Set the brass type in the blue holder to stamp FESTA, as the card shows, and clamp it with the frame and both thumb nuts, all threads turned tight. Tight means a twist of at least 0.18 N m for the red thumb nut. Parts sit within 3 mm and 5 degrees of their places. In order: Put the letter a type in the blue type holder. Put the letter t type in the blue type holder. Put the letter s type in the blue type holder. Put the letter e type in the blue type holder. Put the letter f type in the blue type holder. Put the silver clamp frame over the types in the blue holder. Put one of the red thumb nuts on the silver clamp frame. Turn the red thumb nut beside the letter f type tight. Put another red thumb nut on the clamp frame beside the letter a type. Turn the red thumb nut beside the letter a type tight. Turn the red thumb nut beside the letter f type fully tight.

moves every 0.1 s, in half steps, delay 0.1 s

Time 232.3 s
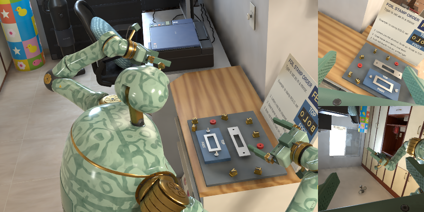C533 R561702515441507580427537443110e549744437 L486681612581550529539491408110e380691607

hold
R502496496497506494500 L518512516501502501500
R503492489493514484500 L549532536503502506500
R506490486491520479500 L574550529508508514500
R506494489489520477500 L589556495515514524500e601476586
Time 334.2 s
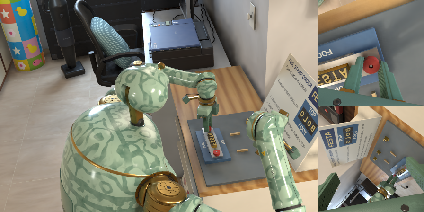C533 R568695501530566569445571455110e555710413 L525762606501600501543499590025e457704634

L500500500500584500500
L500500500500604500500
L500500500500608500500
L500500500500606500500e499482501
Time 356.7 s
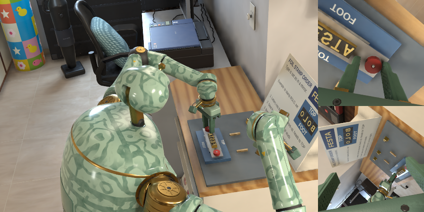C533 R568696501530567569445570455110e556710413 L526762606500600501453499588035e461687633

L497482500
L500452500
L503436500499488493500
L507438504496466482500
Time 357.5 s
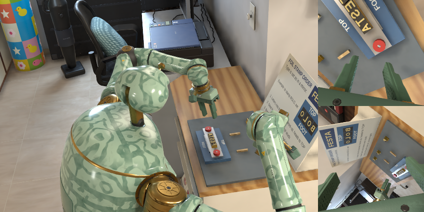C533 R568695501530566569445571455110e556710413 L528746608522597499425518564053e449686635

L514466514478442466512
L515466516474444467500
L514464517474450470505
L514464520474456473500
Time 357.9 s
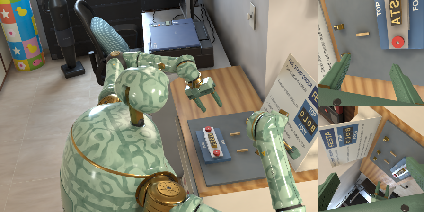C533 R568695501529566569445571455110e556710413 L531738611547588497414546524070e437692636

L511472517481470480500
L505486509490486490500
hold
hold
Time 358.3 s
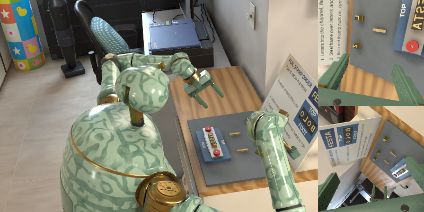C533 R568695501530567569445571455110e556710413 L533734613558582497418558502070e431694636

hold
L498508466503502509500e524482502
L497516431502504517494e548470501
L498522414504506527500
L494524409505508534488
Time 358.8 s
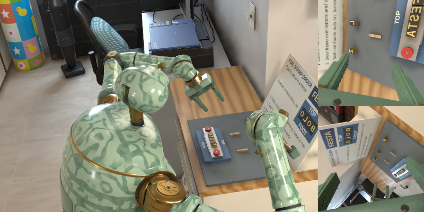C533 R568695501530567569445571455110e555710413 L533736606553585497415553504064e436691636

L494524409505508537500
L492522408503508538488
L492522408502508537500
L492526411502508537500
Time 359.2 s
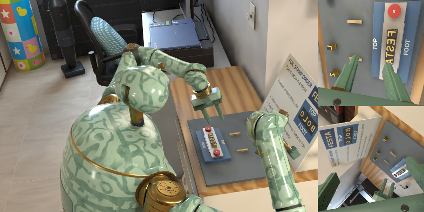C533 R568695501530567568445571455110e556710413 L532741587528596499405528510040e458683632

L493538418501508535500
L493552429501506530500
L494556453500504517500
L496550479500502506497e529518486
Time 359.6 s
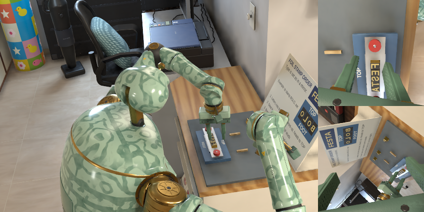C533 R568695501530567568445570455110e555710413 L530750570503600500401503515040e480681623

L497528494
L499508499
L499500499
hold
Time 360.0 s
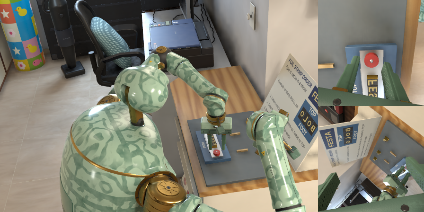C533 R568695501530567569445571455110e555710413 L530756567500600500401500516037e483683621

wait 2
L500506503
L497516506
L497522506
L497524503
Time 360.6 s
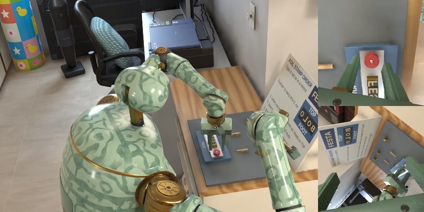C533 R568695501530567569445571455110e555710413 L529758568500600500401500516037e483684621

L499518501
L500512500
hold
hold
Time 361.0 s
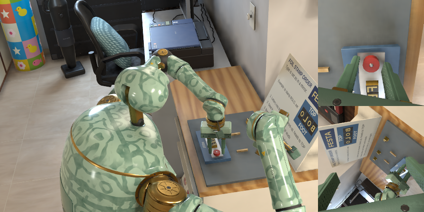C533 R568695501530567569445571455110e555710413 L529762568500600500401500516037e484687622

L499498499500500500463
hold
hold
hold
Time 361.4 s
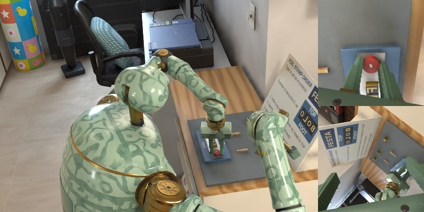C533 R568695501530567569445571455110e555710413 L529763568500600500401500516026e484687622

L500500500500506500500
L500500500500530500500
L500500500499556499500
L500500500499544499500
L500498500501518499500
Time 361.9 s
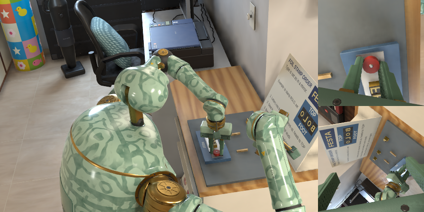C533 R568695501530566569445571455110e555710413 L529763568500600500407500536026e484686621

hold
hold
L499498499499528499500
L499498499499550499500
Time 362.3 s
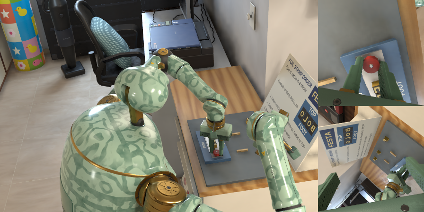C533 R568695501530567569445571455110e555710413 L529763568500600500409500543026e484686621

L500498500500538500500
L500498500500516500500
hold
hold
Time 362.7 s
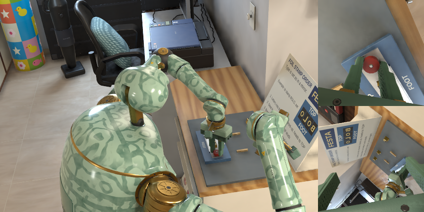C533 R568695501530567569445571455110e555710413 L529763568500600500422500562025e484685621

L500498500500502500510
L500498500500502500509
L499500499
hold
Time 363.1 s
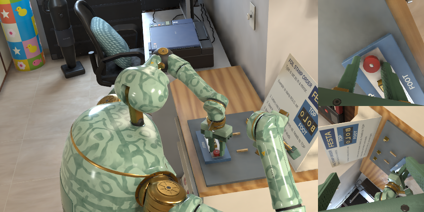C533 R568695501530567569445571455110e555710413 L530762568500600500422500563034e484685621

L497482500
L499446501
L501424513500496494500
L502424528500486486500
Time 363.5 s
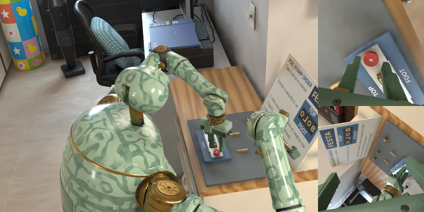C533 R568695501530567569445571455110e555710413 L530755568500600500422500563034e483682621

L502438545498478480500
L504458557496474476500
L506474561495474474507
L506480561493474476500
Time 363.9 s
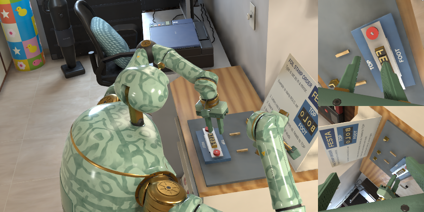C533 R568695501529566569445571455110e555710413 L531744579516599499414515549037e470678627

L504482562493472476509
L503482564492472474500
L504482562491474476509
L504482562489474474500
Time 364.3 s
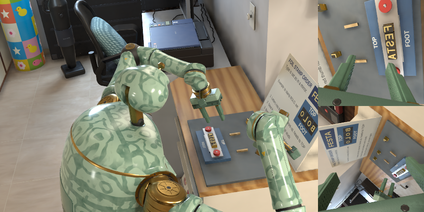C533 R568695501529566569445571455110e555710413 L532740592535594498411534530060e454683633

L504482562489474474509
L501480562488476476500
L501480562488480479500
L501482562490484484500
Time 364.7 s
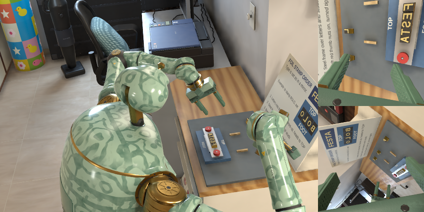C533 R568695501529566569445571455110e555710413 L533736605552585497415552510068e439690636

L500488547495490489500
L499492523
hold
hold
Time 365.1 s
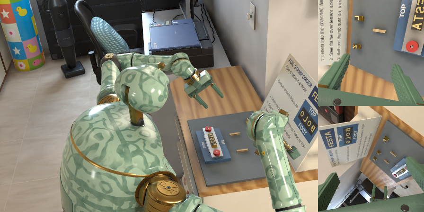C533 R568695501530567569445571455110e555710413 L533734613558582496418558503068e431694636

hold
hold
hold
hold
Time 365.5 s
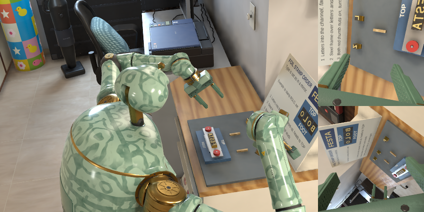C533 R568695501530567569445571455110e555710413 L533734613558582497418558503068e431694636

hold
L500500500
hold
hold
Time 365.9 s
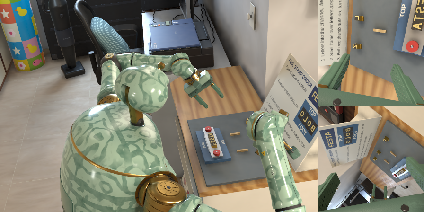C533 R568695501530567569445571455110e555710413 L533734613558582497418558503068e431694636

done
